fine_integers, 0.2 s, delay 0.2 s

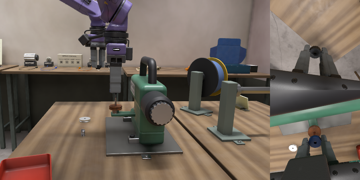R 547 -79 142, 0 0 -100, -38 -93 0, 29. L 623 258 176, 0 0 -100, -98 -21 0, 25. Base. Camera 273 -668 262, 49 85 -19, 87 -49 3
54707,-7932,14208,-30817,6051,19,2907,62312,25814,17599,24418,-19757,-50,2527,0,0,0

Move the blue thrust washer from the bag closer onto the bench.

48668,-9677,11199,-30834,6045,60,1919,62282,25821,17626,24425,-19764,-49,0,3,0,-2
